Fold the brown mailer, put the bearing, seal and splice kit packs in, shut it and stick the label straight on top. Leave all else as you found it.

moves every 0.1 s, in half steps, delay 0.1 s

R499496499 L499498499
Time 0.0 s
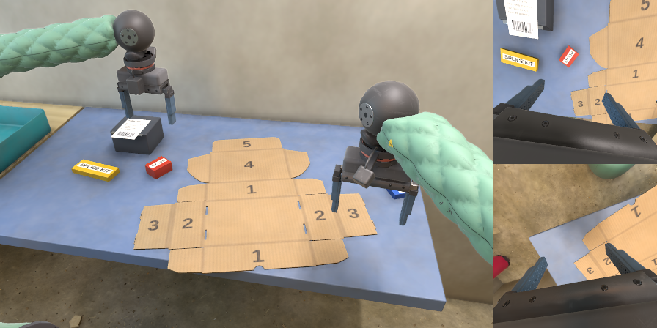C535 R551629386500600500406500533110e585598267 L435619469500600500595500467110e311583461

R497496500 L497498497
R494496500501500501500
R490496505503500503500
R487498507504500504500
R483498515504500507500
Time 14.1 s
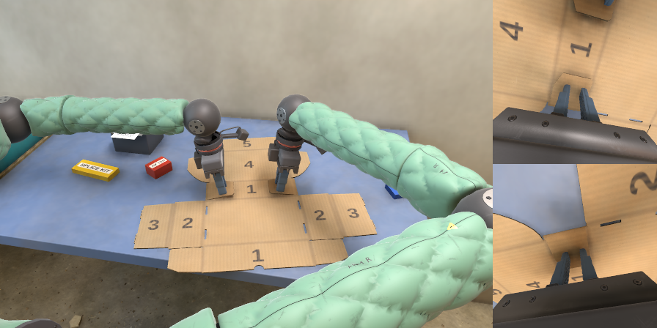C535 R515665455484599499505500400020e578597342 L478665454516599501505500400020e344615468

R508472500499500513500 L487472499500500486500
R524454501499500516500 L470454499501500484500
R547442500 L449444496501500490500
R564452500500500497500 L430454492500500503500
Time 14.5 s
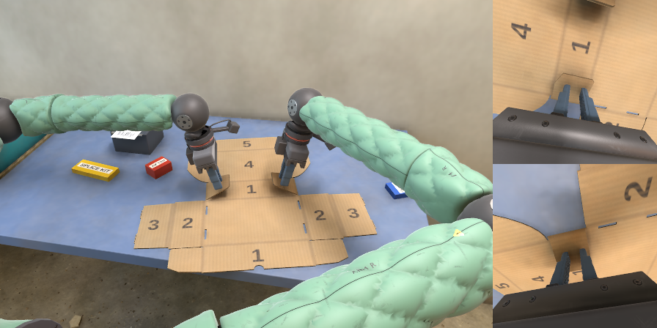C535 R519659456476597498505500400020e579597339 L474659454524597501505500400020e338616468

R576474498501500484500e500488494 L420476488499500516500e460476498
R573496475502500477500e505490480 L428494468498502523500
R556502440501498479500e514498453 L447502436498502520500
R541504413500496483500e519506436 L466504408498504517500
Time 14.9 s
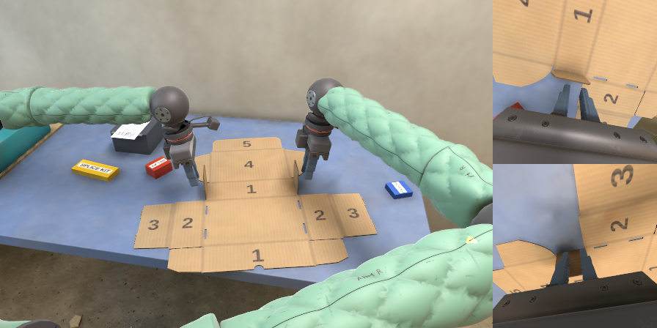C535 R534655453487599499505500400020e580595334 L460655449514599500505499400020e328610467

R534504403500496486500e521512426 L472506399499504516500
R534504400500496486500e519512422 L473506397498504514500
R533506404498496487500e516512422 L470506400498504514500
R534506406498496487500 L470506400498504514500
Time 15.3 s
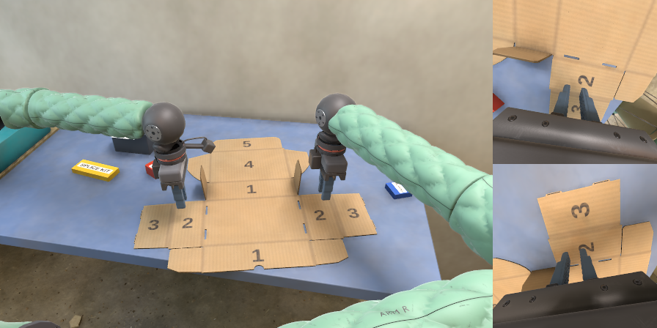C535 R542657433497600499508499400020e585596316 L454657429504600499502499400020e332608467

R534504406500496486500 L470506400498504514500
R534506403500496486500 L470508400499504513500
R534506403500496486500 L472506399498504514500
R527514416500496489500 L478514413497504511500
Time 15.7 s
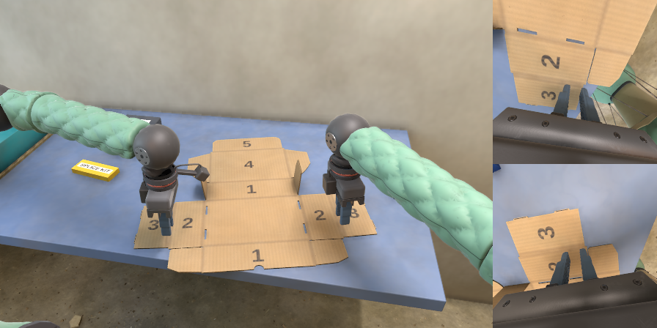C535 R549659414506600499511498401020e587600297 L448659408494600499499499400020e339607468

R517530439498498493500 L486530437e538514498
R506532464e499512477 L492534465
R500518486 L495518485
R497498497 L498500496
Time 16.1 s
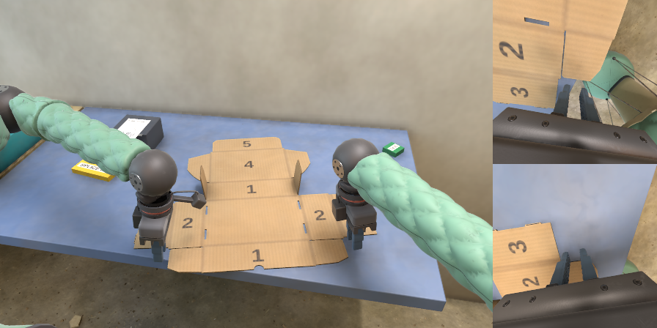C535 R553664402511599499512498401020e588605284 L446664397490599498498498400020e347608467

hold
hold
hold
R494506497 L499508501
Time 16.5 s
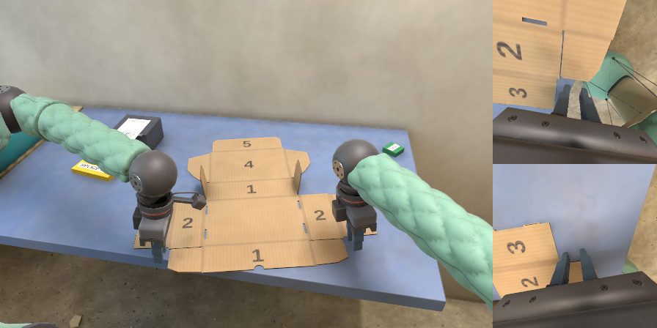C535 R553664402511599499512497401020e588605283 L446664397490599498498497400020e347608467

R491514497500502500500 L500518503
R490514499 L501518501
R490508499 L504508501501500501500
R487502499 L508502500
